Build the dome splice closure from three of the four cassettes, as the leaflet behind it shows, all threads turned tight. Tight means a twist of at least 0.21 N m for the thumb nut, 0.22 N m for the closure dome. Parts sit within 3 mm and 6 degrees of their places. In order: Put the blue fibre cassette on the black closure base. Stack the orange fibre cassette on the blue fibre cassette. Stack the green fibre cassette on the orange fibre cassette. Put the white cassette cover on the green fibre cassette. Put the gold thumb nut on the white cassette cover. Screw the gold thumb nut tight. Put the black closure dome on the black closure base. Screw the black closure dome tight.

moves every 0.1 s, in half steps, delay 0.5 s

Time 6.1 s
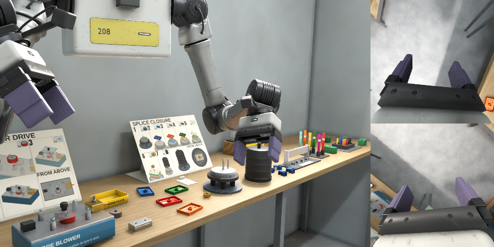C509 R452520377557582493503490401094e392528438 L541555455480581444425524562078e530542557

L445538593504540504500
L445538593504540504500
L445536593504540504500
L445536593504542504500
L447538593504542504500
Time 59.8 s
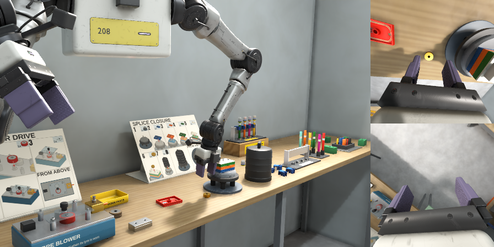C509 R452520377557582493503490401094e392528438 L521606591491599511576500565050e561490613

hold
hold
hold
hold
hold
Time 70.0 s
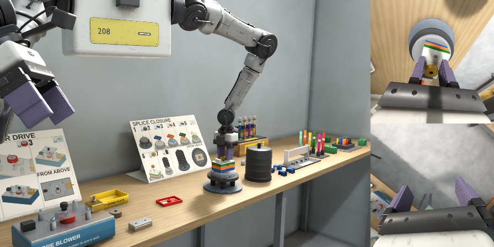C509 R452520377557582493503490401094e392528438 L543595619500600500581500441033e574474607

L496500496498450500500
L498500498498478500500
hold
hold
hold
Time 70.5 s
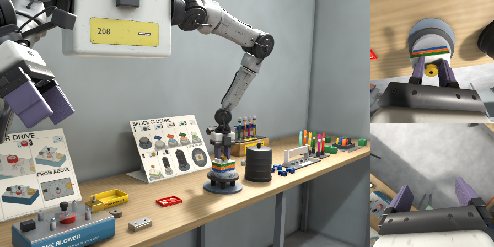C509 R452520377557582493503490401094e392528438 L540595619500600500593500536033e571474610

hold
L504500502500540500500
L508500504500582500500
L510500503500610500500
L512500501500618500500
L512500499500624500500
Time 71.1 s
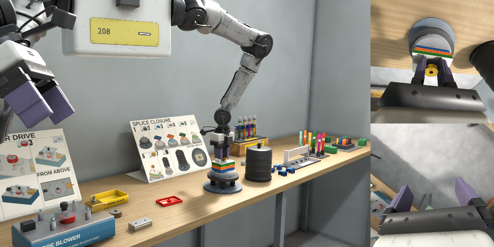C509 R452520377557582493503490401094e392528438 L539595619500600499577500564027e570474611

L512500497500624500500
L512500493500624500500
L510500491500624498500
L507500490500624498500
L505500488500624500500
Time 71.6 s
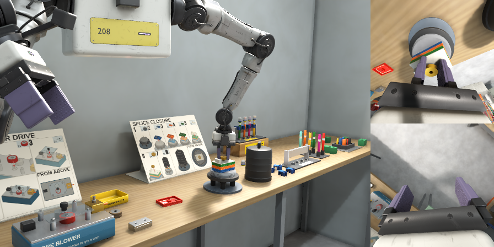C509 R452520377557582493503490401094e392528438 L542595619500600499599500489027e572474609

L503500488500626500500
L501500486500624498500
L497500488500624500500
L495500488500618500510
L496500492500588500506
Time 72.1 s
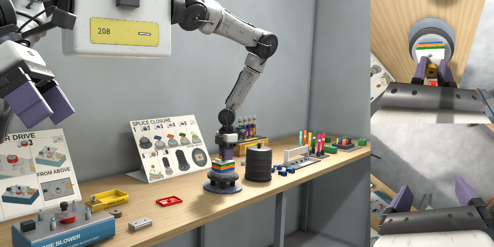C509 R452520377557582493503490401094e392528438 L544595618499600500534500406027e574474606

L498500496500544500500
L502500500500480500500
L504500506500428500500
L505500510500394500500
L503500512500380500500
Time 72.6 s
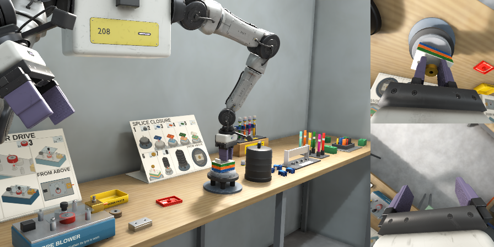C509 R452520377557582493503490401094e392528438 L543595615500600501434500425028e576474604

L501500512500376500500e498500502
L499500512500376500500
L499500510500374500500
L493498512500374500500
L491498511500376500500
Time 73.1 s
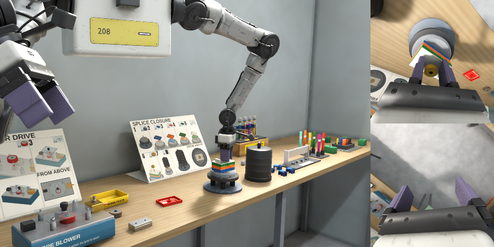C509 R452520377557582493503490401094e392528438 L544595616499600500472500404033e575474605

L488500507500376500500
L488500505500376500500
L488500501500376500500
L488500499500376500500
L490500497500382500486
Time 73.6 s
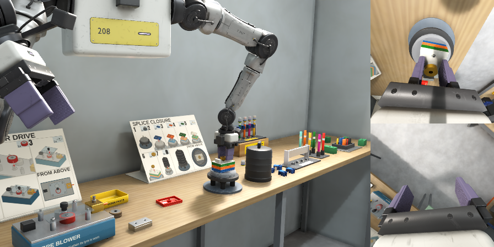C509 R452520377557582493503490401094e392528438 L543595619500600500574500433033e574474606

L492500498500414500500
L496500498500450500500
L498500498500478500500
hold
hold
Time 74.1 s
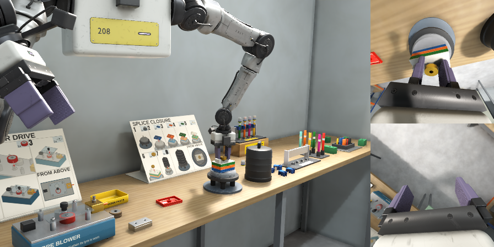C509 R452520377557582493503490401094e392528438 L541595619500600499597500526033e571474610

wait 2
L504500502500542500500
L508500504500584500500
L510500501500610500500
L512500501500618500500
L512500497500622500500
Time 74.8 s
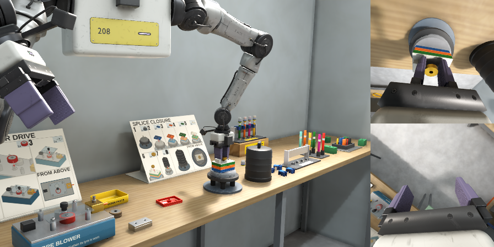C509 R452520377557582493503490401094e392528438 L539595619500600500576500564028e570473611

L512500495500624500500
L512500493500624500500
L509500489500624500500
L507500488500624500500
L505500488500624500500
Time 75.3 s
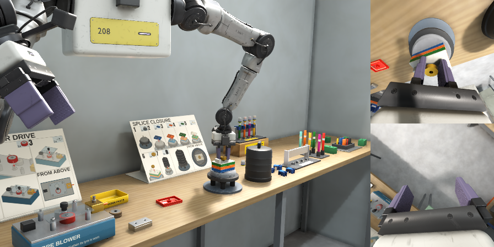C509 R452520377557582493503490401094e392528438 L541595619500600500600500500028e572474609

L501500486500624500500
L499500486500624500500
L497500486500624500500
L495500488500618500510
L496500492500588500505
